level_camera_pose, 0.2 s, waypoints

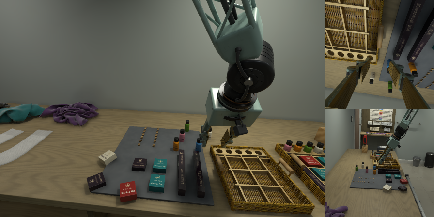R 200 342 511, 5 87 49, -100 2 7, 60. Base. Camera 442, 1 39 92, 100 -2 0
R550585378505587549400502507060 B500500500

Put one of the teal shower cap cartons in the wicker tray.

R536586375502594534400500506059
